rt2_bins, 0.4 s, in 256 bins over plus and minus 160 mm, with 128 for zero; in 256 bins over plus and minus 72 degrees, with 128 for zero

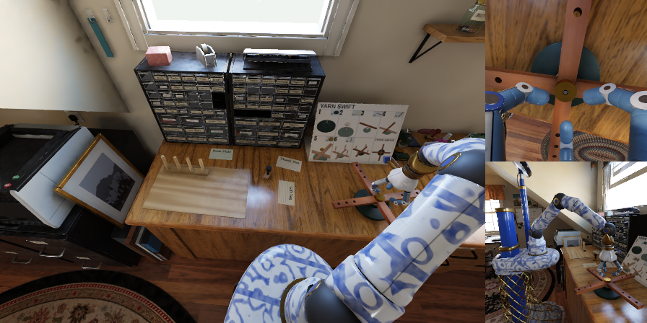R 533 -290 108, 3 1 -100, 2 -100 -1, 47, tips 0 -31 133, 27 15 133, -27 16 133. Base. Camera 14 171 785, 61 16 -78, 26 -97 0

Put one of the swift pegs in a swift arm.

0 128 128 128 126 128 191 171 128 128 128 128 128 128 128 128 128 128 128 128
